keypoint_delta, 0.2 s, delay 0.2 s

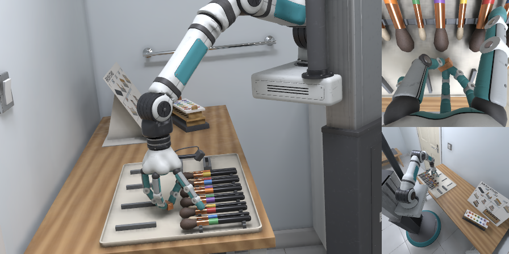R -116 537 1272, 0 100 0, -80 0 -60, 10, tips 0 -15 145, 104 -34 137, 6 11 145, -6 10 145, -102 -33 138. Base. Camera 571, -3 26 97, 100 10 0

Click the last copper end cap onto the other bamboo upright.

R505467548508500501493500500t500532474i495502504m487475480r514476479l503501503
